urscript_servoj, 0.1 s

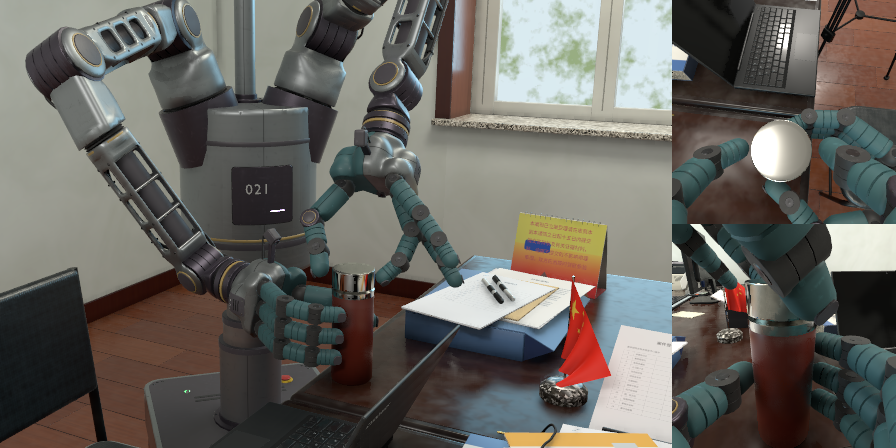R joints 31 83 15 97 124 62 -116, 833 -16 847, 83 55 -9, 55 -83 0, 61, tips 0 -46 231, 37 42 234, 0 43 234, -37 43 234. L joints 5 51 10 103 31 -5 15, 836 -6 952, 49 -38 -78, -62 -79 0, 80, tips 0 55 232, 37 -162 208, 0 -53 234, -37 -159 211. Torso joints 177. Camera 2007 -422 1319, -92 30 -23, 31 95 1
servoj([0.5439, 1.4475, 0.2676, 1.6976, 2.1582, 1.0761, -2.0249]) # right
rq_move(178) # right
set_thumb([0.000, -0.046, 0.231]) # right
set_index([0.037, 0.042, 0.234]) # right
set_middle([0.000, 0.043, 0.234]) # right
set_ring([-0.037, 0.043, 0.234]) # right
servoj([0.0847, 0.8987, 0.1792, 1.7984, 0.5325, -0.0795, 0.2602]) # left
rq_move(154) # left
set_thumb([0.000, 0.055, 0.232]) # left
set_index([0.037, -0.162, 0.208]) # left
set_middle([0.000, -0.053, 0.234]) # left
set_ring([-0.037, -0.159, 0.211]) # left
set_torso([0.177])

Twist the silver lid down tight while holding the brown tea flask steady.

servoj([0.5450, 1.4515, 0.2653, 1.6942, 2.1578, 1.0753, -2.0241]) # right
rq_move(197) # right
set_thumb([0.000, -0.020, 0.223]) # right
set_index([0.037, 0.027, 0.230]) # right
set_middle([0.000, 0.028, 0.230]) # right
set_ring([-0.037, 0.028, 0.230]) # right
servoj([0.0096, 0.8961, 0.1445, 1.8419, 0.6310, -0.2174, 0.3487]) # left
rq_move(153) # left
set_index([0.037, -0.164, 0.207]) # left
set_middle([0.000, -0.054, 0.234]) # left
set_ring([-0.037, -0.164, 0.206]) # left
